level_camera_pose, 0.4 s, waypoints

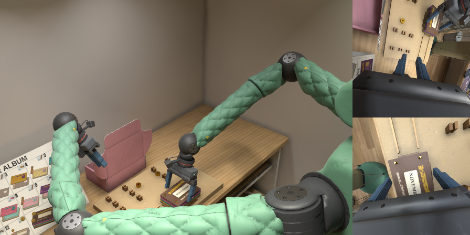R -11 1048 1195, -23 94 -24, -74 -1 68, 110. L -303 893 1186, 53 85 -2, 66 -42 -62, 26. Camera 1942, -1 51 86, 100 2 0
R497762549477594476426499568110 L424723546553585498566458438026

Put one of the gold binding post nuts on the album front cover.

R496753551478595476423498564070
